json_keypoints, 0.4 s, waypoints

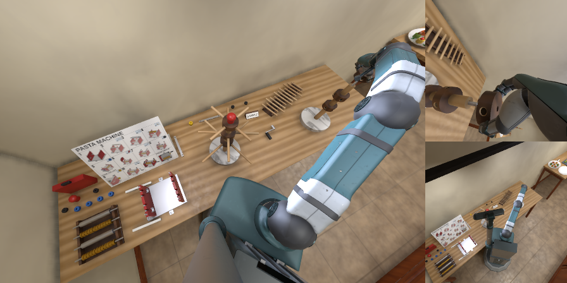R 851 -184 1242, 29 -55 -78, 88 47 0, 65, tips 15 6 124, 24 85 125, 6 85 125. Base. Camera -5 200 1737, 38 19 -90, 45 -89 0
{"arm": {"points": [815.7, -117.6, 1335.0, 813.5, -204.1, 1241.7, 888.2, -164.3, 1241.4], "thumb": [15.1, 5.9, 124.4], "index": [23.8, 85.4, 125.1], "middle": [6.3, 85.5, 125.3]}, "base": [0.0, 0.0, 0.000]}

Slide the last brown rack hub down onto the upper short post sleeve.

{"arm": {"points": [815.7, -117.0, 1329.8, 819.9, -200.2, 1236.6, 881.5, -167.5, 1236.3], "thumb": [15.3, 21.1, 123.6], "index": [23.0, 77.8, 124.8], "middle": [6.4, 77.5, 124.2]}}
